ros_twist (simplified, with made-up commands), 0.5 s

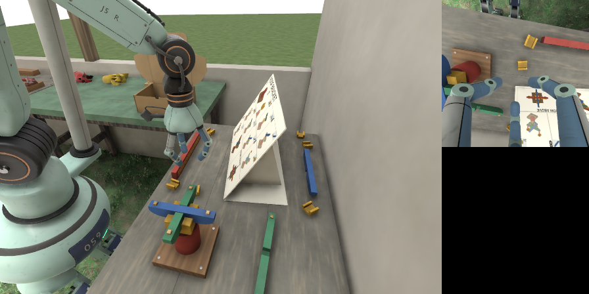R 300 156 172, 0 -2 -100, 35 94 -1, 49, tips 0 -33 146, 28 16 146, -29 16 146. Base. Camera 513 -277 527, -22 79 -57, 97 25 -3

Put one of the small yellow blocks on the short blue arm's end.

twist: {linear: {x: -0.009, y: 0.031, z: -0.159}, angular: {x: 0.00, y: 0.00, z: -0.36}}
gripper: {position: 0.048}
thumb: {thumb_x: 0.000, thumb_y: 0.003, thumb_z: 0.000}
index: {index_x: -0.002, index_y: 0.000, index_z: 0.000}
middle: {middle_x: 0.000, middle_y: 0.000, middle_z: 0.000}
cmd_vel: {linear: {x: 0.000, y: 0.000}, angular: {z: 0.000}}
